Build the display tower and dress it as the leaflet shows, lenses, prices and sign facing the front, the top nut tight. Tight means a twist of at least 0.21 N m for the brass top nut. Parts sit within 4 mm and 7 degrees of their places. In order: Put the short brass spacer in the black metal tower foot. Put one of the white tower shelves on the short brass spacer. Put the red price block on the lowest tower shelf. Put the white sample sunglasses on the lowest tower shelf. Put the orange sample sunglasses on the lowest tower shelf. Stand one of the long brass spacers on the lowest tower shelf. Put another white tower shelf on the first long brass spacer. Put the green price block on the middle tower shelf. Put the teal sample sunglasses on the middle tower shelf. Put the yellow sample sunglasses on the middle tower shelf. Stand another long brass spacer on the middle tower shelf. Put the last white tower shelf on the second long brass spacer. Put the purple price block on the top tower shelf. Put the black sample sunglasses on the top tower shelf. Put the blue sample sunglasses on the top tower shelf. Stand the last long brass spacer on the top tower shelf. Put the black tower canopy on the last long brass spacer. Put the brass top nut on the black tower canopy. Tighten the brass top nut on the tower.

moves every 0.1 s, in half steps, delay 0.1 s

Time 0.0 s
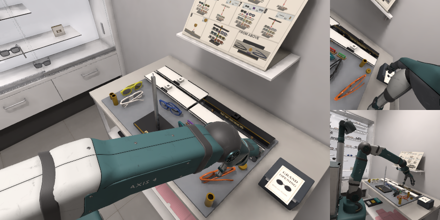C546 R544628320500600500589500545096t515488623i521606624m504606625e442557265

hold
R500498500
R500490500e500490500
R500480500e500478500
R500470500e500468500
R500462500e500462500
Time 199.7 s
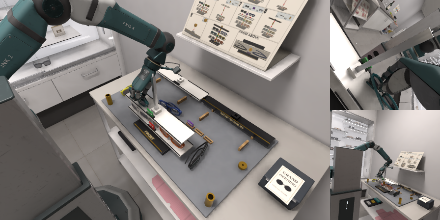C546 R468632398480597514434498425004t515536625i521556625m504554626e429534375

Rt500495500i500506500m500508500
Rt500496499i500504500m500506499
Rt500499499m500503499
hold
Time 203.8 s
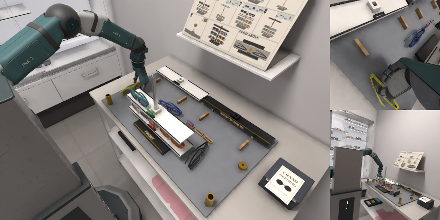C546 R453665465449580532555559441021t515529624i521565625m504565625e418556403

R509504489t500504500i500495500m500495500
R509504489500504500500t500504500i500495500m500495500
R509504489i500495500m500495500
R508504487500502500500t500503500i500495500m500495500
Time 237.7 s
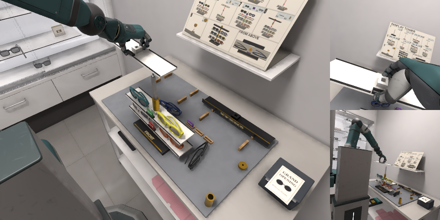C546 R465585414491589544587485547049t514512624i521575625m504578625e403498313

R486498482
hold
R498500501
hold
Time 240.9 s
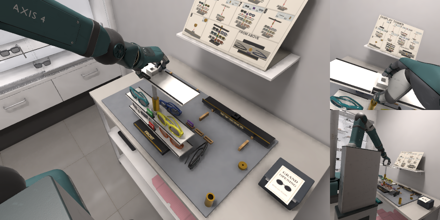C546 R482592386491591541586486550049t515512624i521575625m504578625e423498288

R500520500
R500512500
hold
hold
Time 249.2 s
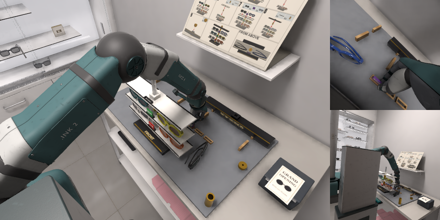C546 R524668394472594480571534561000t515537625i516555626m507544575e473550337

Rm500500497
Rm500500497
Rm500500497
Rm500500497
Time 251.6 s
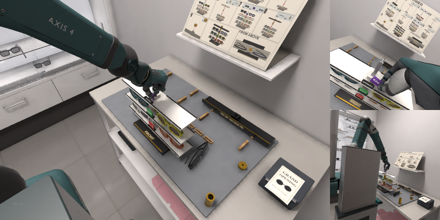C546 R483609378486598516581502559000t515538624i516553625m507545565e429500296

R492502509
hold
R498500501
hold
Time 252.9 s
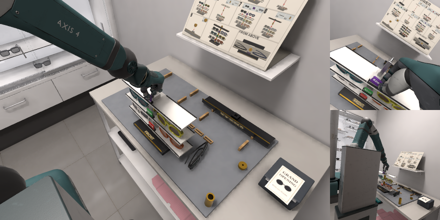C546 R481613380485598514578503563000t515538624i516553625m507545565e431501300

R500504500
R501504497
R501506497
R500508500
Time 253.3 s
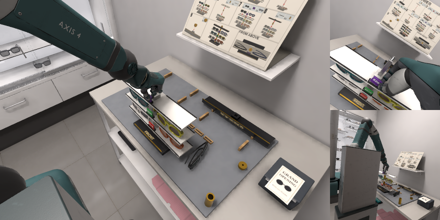C546 R481614380485598514578503563000t515538624i516553625m507545565e432501301

hold
hold
hold
R499500498t500503499i501497499
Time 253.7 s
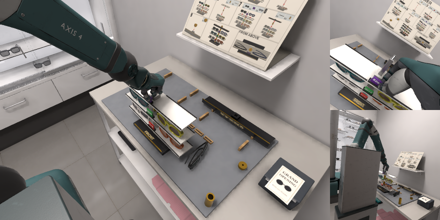C546 R481615380485598514578503563000t515538624i516553625m507545565e432501301

R499498496t501500500i500499500
R497496497t500498500i500502500
R497492497t500496500i499504500
R497484499
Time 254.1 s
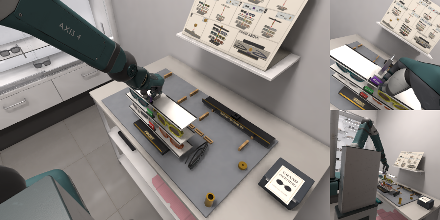C546 R481615379485598514578503563000t516536624i516555626m507545565e431501300

R499474498498500501500
R508462498497502503500t500500501i500504500m500499503
R514456498497508505500m500499505
R520460496496510508500t500500501m500501504
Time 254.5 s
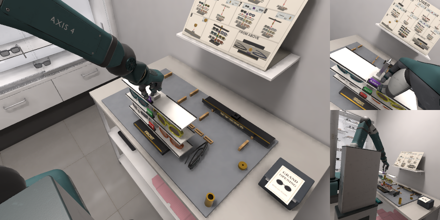C546 R481609379484598513578505562003t515533624i516558626m507545565e429500297

R522472495496510508500t500499500m500501504
R513486496497508505500m500500502
Rm500500502
R502498499m499500502
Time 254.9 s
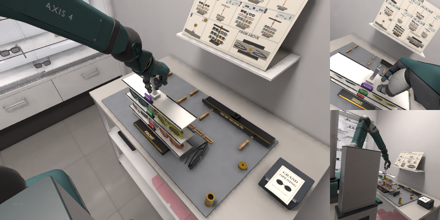C546 R484603378480597512582510556005t515533625i516561626m507545571e428500295

hold
R500500500m500499503
Rt500496501i499507501m500499506
Rt499482503i499521503m499503522
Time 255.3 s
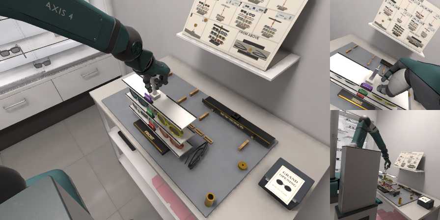C546 R484603378480597512582510556005t515533625i516561626m506544573e428500295

Rt500467501i502534501m498524542
Rt500462497i505532498m498548544
Rt501471496i505525496m499557529
Ri504513497m500535511
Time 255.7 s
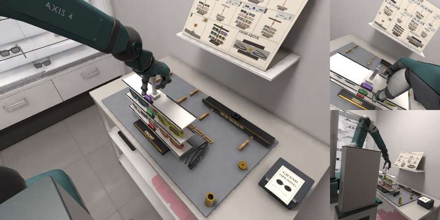C546 R484603378480597512582510556060t515504627i517592627m504564616e428500295

Rm500520500
Rm500508499
hold
hold
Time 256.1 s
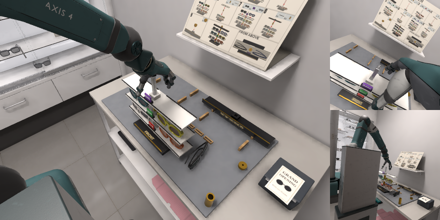C546 R484603378480597512582510556096t515488623i521606624m504604625e428500295

R518506498496508508500t500504501i500498501m500498500
R539514498492518513500t500517501i500488501m500488500
R566524498490530522500
R589532495486540528500t499513500i500488500m500488500
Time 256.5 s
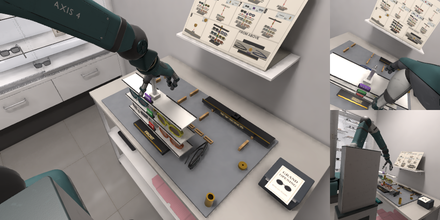C546 R488604378476597511585516550093t516493624i521601626m504602625e431501298

R606540491483548533500t499512500i500490500m500488500
R616546488481552533500t500514500i500488500m500488500
R615554484481552533500t500514500i500489500m500488500
R607562480481550531500t500511500i500489500m500488500
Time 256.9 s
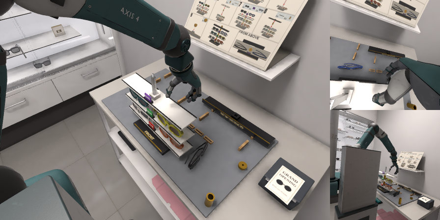C546 R508612376457590511590541516059t515512624i521585626m504586625e449509310

R588578472483544526500t500509500i500488500m500488500
R566590462486540521500t500508500i500487500m500488500
R544598454487534519500t501500500i500498500m500499500
R528602449490530514500t501505499i500496499m500498499
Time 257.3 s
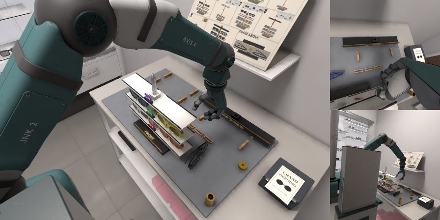C546 R527628371444581517578559480032t515524624i521571626m504571626e469526318

R516598453491524511500t500499500m500499500
R508582460492520509500t500503499i500494499m500496499
R505558471496514506500t500504499i500495499
R502538480497508503500t499500500i500501500m499500500
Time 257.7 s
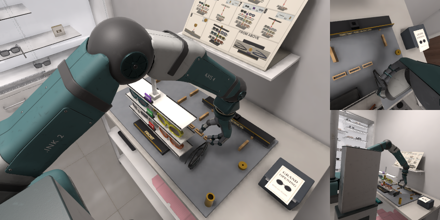C546 R531648360439576522566564462027t515526624i521567625m504569625e480538319

R501520489498504501500t500503500i500501500m500499500
R499508496500502500500t500498501i500502501m500501501
Rt500503500i500498500m500499500
Rt500500501i500499501m500498501
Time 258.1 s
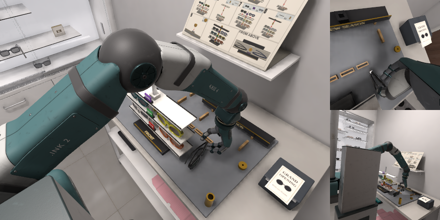C546 R532654358439575524564565458023t515528624i521566625m504568625e482541319

Rt500503500i500499500m500499500
Rt500499500m500498500
R501500502
R501510502500498500500
R499520503500496500500
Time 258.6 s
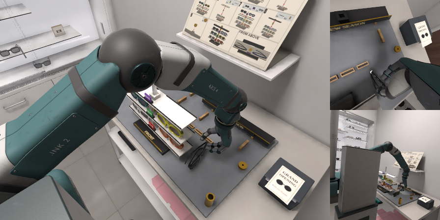C546 R532654358439576524564565458022t515529624i521565625m504566625e482541319

R499532503
R500538500
R500538500
R500534500
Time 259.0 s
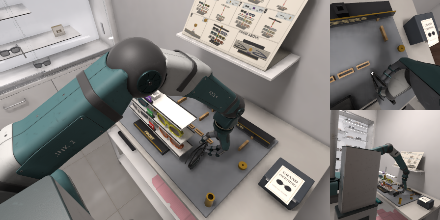C546 R531661358438575523564565459022t515528624i521565625m504565625e484545320

R500524500
R500516500t500504500i500496500m500495500
R505510496500502500500
R510508491t500504500i500496500m500495500
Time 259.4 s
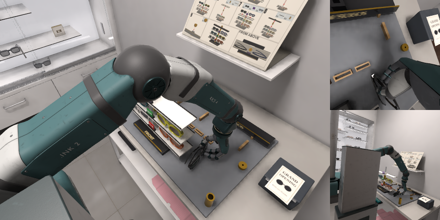C546 R532666358438575523564565459018t515530624i521563625m504563625e485549321

R513506489500504500500t500504500i500502500m500495500
R513504489m500495500
R513504489500504500500t500499500m500495500
R513504489m500495500
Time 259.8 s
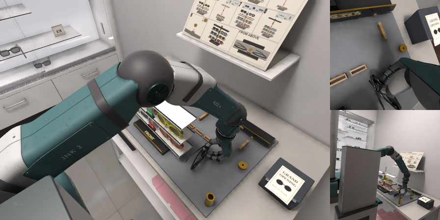C546 R534667356439575524563565458012t515534624i521564625m504557625e487551320

Rm500494500
R501502497t500502500m500500499
Rt500507499i500497500m500500499
Rt501509498i500495499m500500499
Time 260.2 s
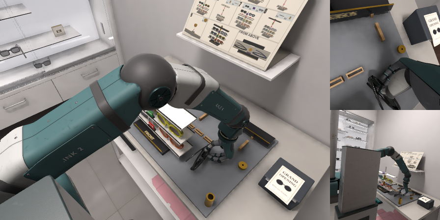C546 R536668355439575525563565457012t515532624i521564625m504554625e488552319

hold
Ri500497499m501495498
hold
R501496502t499502500
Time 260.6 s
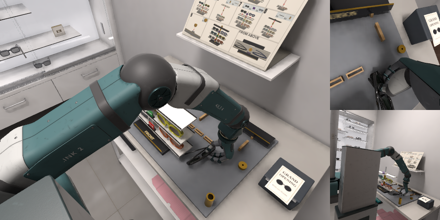C546 R536668355439575525563565457004t516538623i521560624m504554625e488552319

R500494500
R500496500t499503499i500498499
R500498500t499505499i500498500
R500498500
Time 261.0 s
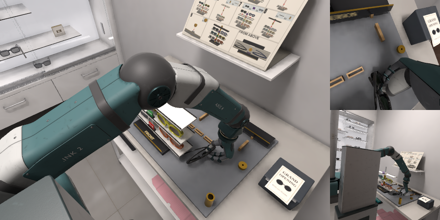C546 R536667355439575525563565457004t516537624i521559624m505553625e488551319

hold
Ri500498499m500495498
Rt499505498i500497499
hold
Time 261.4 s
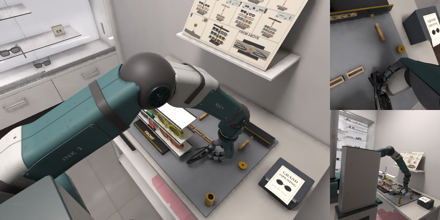C546 R536667355439575525563565457004t516537624i521559624m504553625e488551319

hold
R505496496500502500500
R511492490500504500500
R515488487500504500500
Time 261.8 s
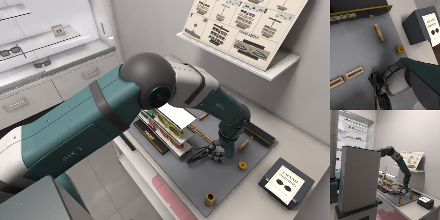C546 R537666354439575526562565456003t516537624i521558624m504552625e488551319

R517484486500504500500
R515478489
R512474492500502500500
R507476496
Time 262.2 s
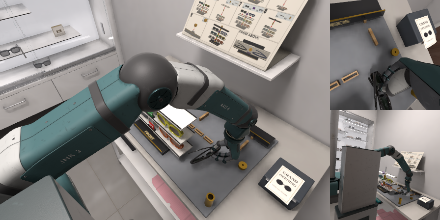C546 R540663352440575527561565455003t516537624i521558624m504552625e488550316

R504484499
R500492500
R500494500
hold
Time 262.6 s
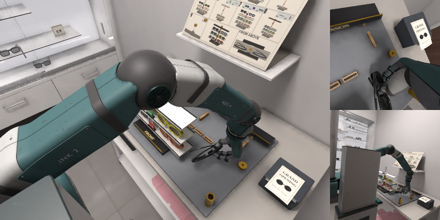C546 R541660351440575527561565455003t516537624i521558624m504552625e488548316

hold
hold
R485490486498502501500
R469480468499506503500
R447466452497510505500
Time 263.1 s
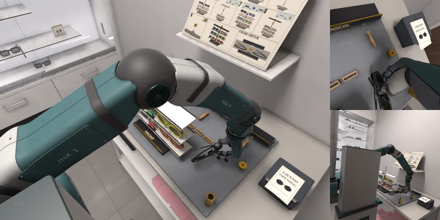C546 R539659350440575528561565454003t516537624i521558624m504552625e487547315

R429454443496514506500
R419442444494522508500
R419432450490530509500
R426416461485542511500
